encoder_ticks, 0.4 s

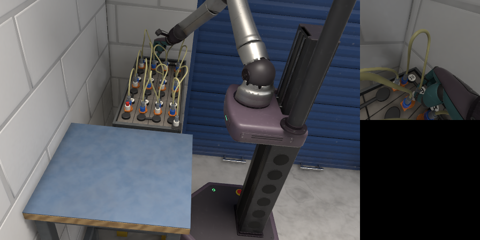R joints 67 55 17 82 55 2 -52, 483 -514 68, 29 7 -95, 50 -86 10, 2, tips 15 35 124, 16 59 125, 7 45 62, -10 43 56, -22 42 51. Torso joints 717. Base. Camera 344 962 792, -2 -79 -61, -100 -5 9
2814,2670,2241,2985,2668,2071,1455,2,15,35,124,16,59,125,7,45,62,-10,43,56,-22,42,51,717,0,0,2048

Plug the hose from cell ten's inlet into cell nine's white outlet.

2824,2676,2254,2984,2665,2066,1449,0,17,51,119,18,42,118,7,45,62,-10,42,56,-21,41,52,717,0,0,2048
